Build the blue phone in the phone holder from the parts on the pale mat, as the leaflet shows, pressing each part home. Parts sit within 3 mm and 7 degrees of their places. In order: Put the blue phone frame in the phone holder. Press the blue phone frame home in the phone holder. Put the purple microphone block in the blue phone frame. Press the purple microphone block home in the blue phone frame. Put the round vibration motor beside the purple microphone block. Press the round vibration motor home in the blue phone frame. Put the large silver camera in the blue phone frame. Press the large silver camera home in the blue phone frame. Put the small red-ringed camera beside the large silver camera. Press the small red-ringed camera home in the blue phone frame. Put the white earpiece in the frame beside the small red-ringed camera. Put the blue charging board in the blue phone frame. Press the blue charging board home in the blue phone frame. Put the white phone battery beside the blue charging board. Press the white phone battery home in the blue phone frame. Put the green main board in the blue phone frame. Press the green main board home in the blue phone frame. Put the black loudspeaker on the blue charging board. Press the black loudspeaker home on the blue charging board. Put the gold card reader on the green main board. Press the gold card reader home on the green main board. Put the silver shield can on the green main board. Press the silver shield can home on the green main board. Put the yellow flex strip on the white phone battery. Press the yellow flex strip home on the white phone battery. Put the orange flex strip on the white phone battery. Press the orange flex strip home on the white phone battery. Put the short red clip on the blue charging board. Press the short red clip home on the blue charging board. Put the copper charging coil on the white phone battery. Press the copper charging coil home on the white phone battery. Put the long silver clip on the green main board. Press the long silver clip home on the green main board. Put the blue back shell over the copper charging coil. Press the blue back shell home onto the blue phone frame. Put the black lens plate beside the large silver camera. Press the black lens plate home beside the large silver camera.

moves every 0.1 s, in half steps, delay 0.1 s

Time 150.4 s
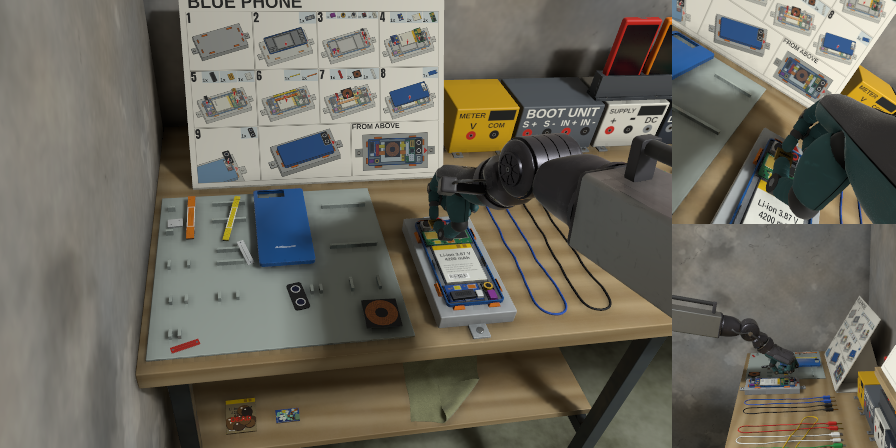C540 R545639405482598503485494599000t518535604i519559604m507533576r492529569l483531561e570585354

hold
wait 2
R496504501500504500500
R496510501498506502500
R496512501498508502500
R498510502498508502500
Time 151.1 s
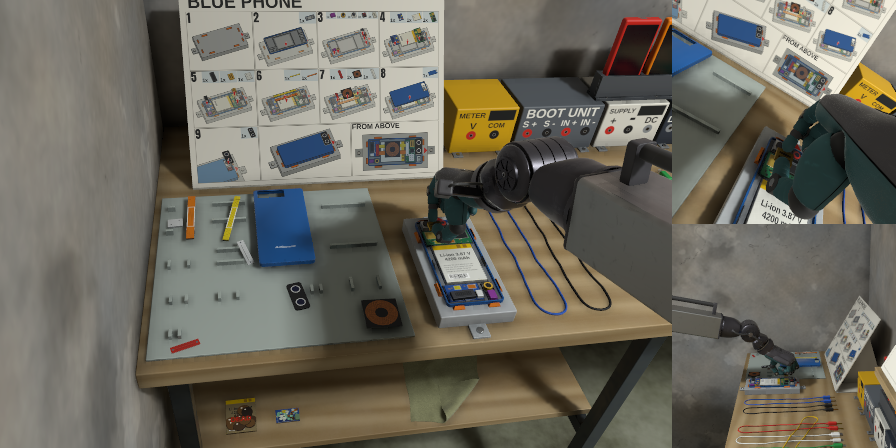C540 R544640405481598503488495599000t518535604i519559604m507533576r492529569l483531561e569587355

R496510501
R496510499
R498508500
R498504500
R498502500
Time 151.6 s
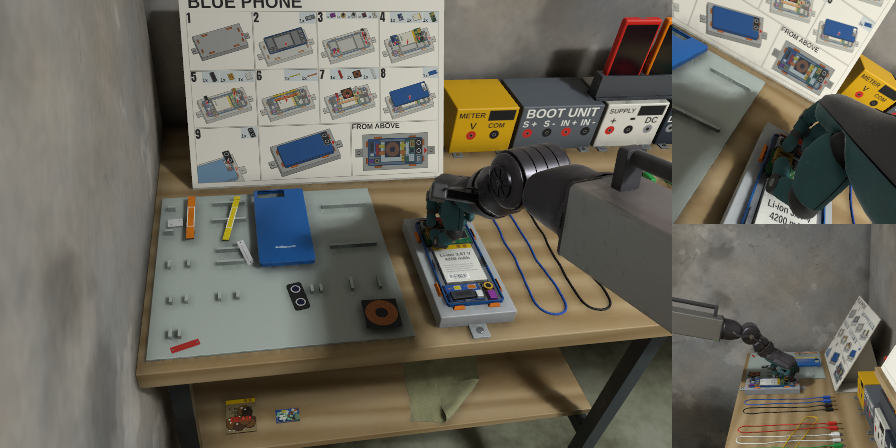C540 R544642406481598502491496599000t518535604i519559604m507533576r492529569l483531561e568588355

Ri500497498r500500498
Rt500501500i500499500r500500499
Rt500499500i500501500r500500501
Rr500500501
Rt500498500r499500500
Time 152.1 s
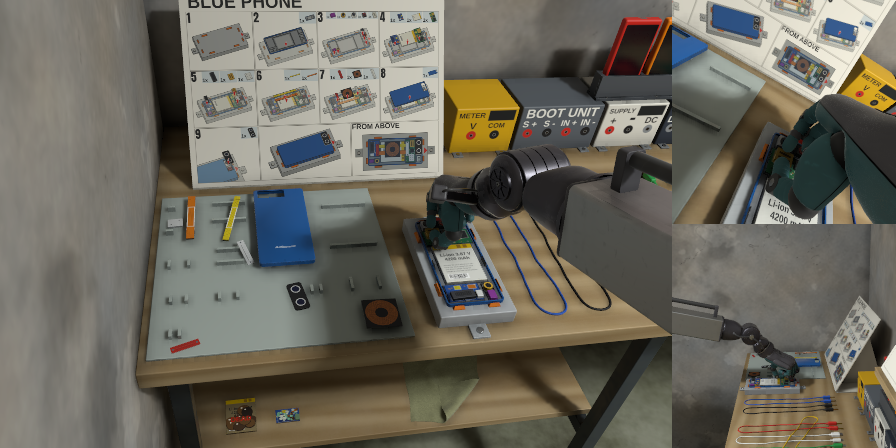C540 R544643406481598502491496599000t518535604i519559604m507533576r492529570l483531561e568588355

Rt500498500i500503501m500501503r500501503l500500502
Rm500502505l500500505
Rm500502506r500501506
Ri499501500m499502507r499501503l500500505
Rm499502506r499501503
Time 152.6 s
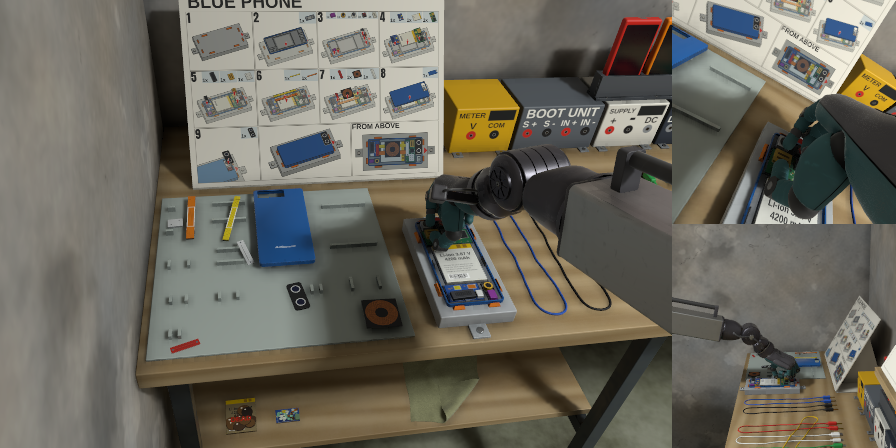C540 R544643406481598502491496599001t518533604i519562605m507535583r492531576l483531566e568588355

Rm500501503
Rl500501502
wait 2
R498496500l500501502
R498492500496500499500
R501492496490500492500m500500501
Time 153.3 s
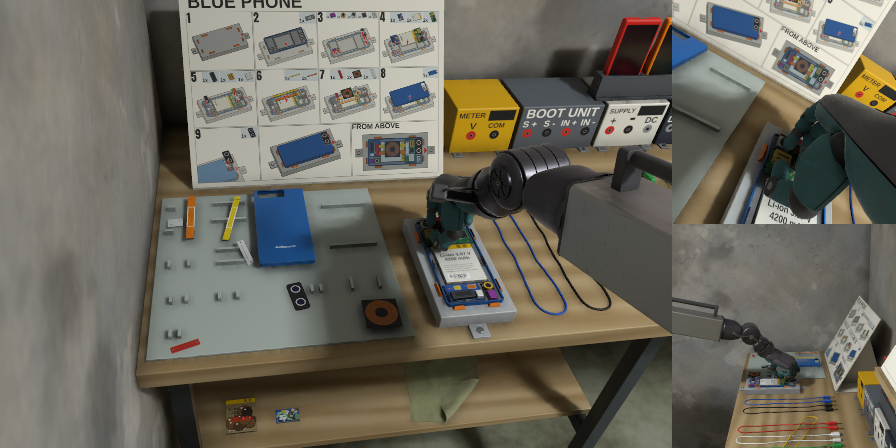C540 R544642406481598502491497600002t518533604i518563605m507536586r491532578l482532569e568587355

R502496492482498482500
R503498488477498476500
R502498490477498476500
R502504492485498484500r500499500
R500508498r500499500
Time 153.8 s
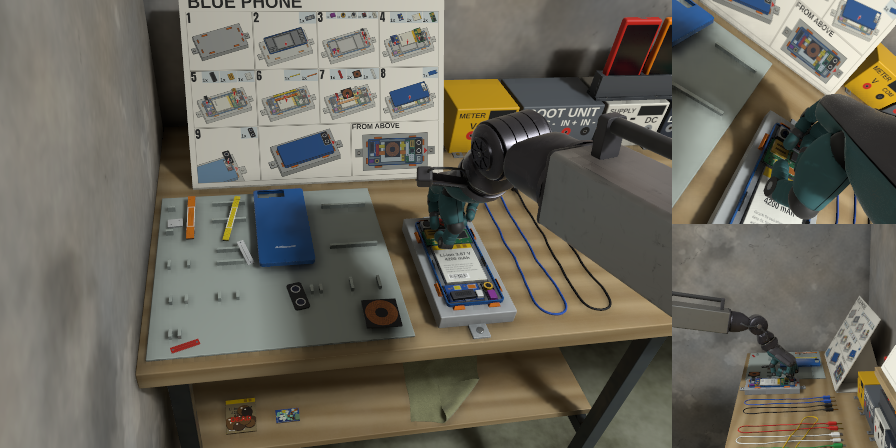C540 R546642403497599485490515598002t518533604i518563605m507536586r491531578l482532570e563582361

R500510500r500500499
R498512500r500500499
R498512500
R498512498
R498512498i499502502
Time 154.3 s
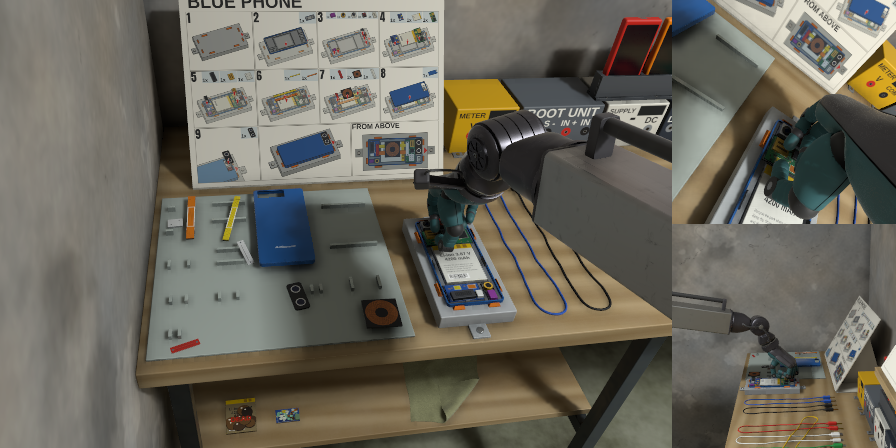C540 R546643403498599485490515598000t518533604i519561602m507536586r491531579l482532570e563584361

Ri499503503
Ri499504504
hold
Ri499505505
hold
R497508497i499506506
R497502497i498506506
R497494497i498507506
R498480498498500500500
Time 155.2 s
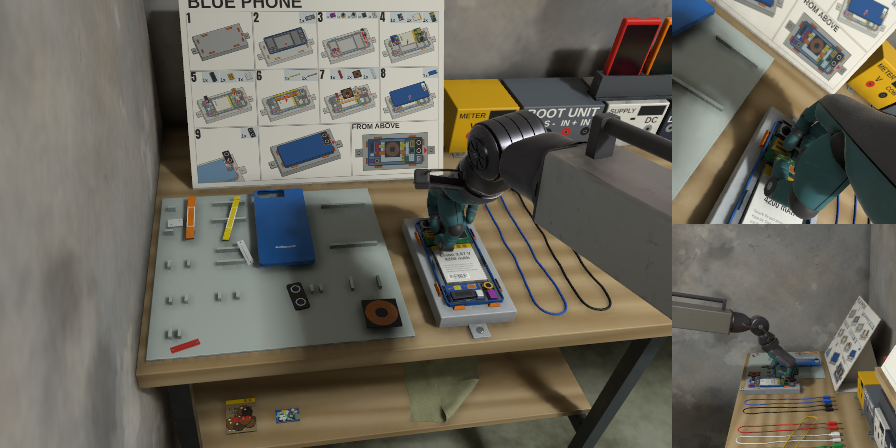C540 R546642403498599485490515598001t518533604i518561605m507536586r491531579l482532570e562583361

R498468500
R498466500i500500499
R498476500i501496497
R498488500i501496497
Ri501497498
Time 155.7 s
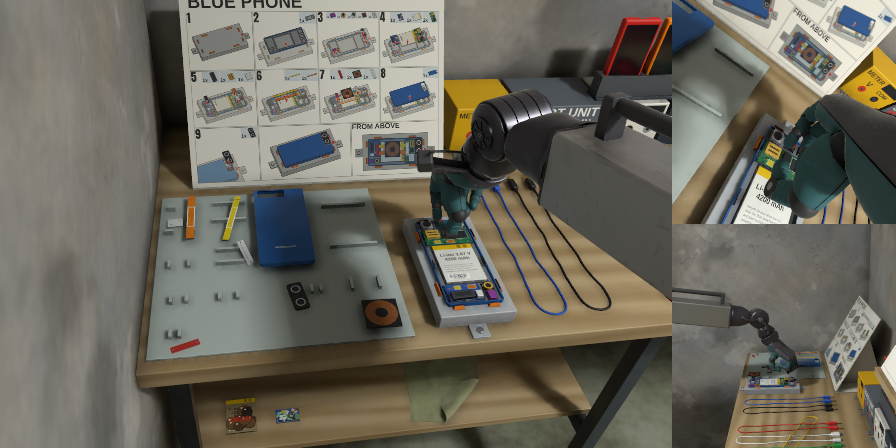C540 R546636403498599484490515598003t518533604i518564606m507536586r491531579l482532570e563577361

hold
hold
B504499500
B515495500
B529489500
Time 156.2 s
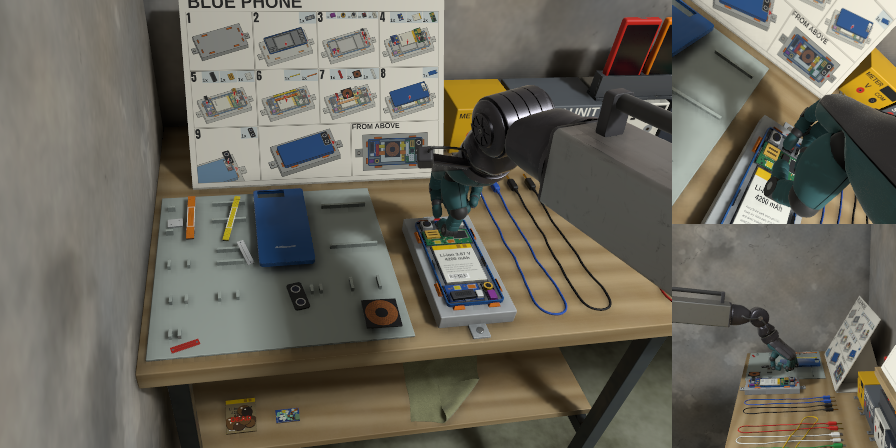C540 R544635404497599484490515598001t518533604i519563605m507536586r491531579l482532570e560577363

B541483500
B549480500
B551480500
B547482500
B538485500
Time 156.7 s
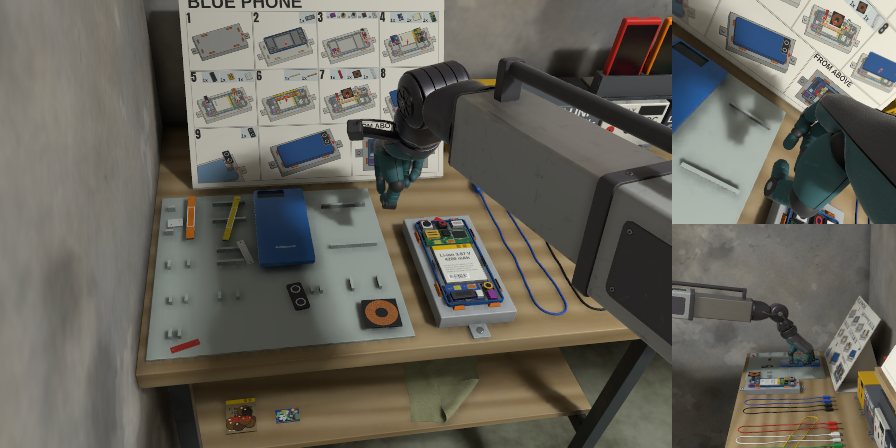C540 R522636420498599484490516598001t518533604i519563605m507536586r491531579l482532570e539577378

B525490500
hold
hold
hold
hold
